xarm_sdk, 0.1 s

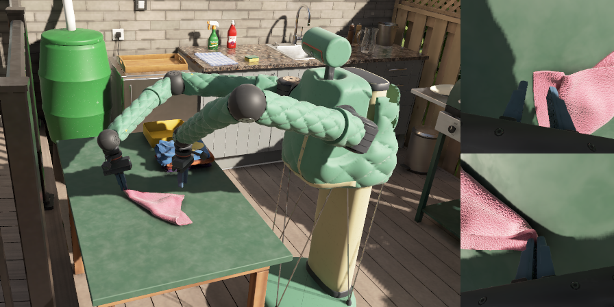R 866 -192 842, -21 22 -95, 92 -28 -27, 3. L 640 -107 872, 0 0 -100, 71 71 0, 30. Base. Camera 1232 1521 1856, -40 -81 -44, -91 41 7
right.set_servo_cartesian([866.1, -192.0, 841.9, -164.1, -8.2, 70.8])
right.set_gripper_position(20)
left.set_servo_cartesian([640.4, -107.3, 871.6, 179.9, -0.2, 135.2])
left.set_gripper_position(229)
base.move(0.0, 0.0, 0.0)

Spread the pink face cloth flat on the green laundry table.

right.set_servo_cartesian([865.8, -191.8, 842.3, -164.1, -8.1, 70.8])
right.set_gripper_position(15)
left.set_servo_cartesian([641.1, -107.6, 859.8, 180.0, 0.0, 136.2])
left.set_gripper_position(206)
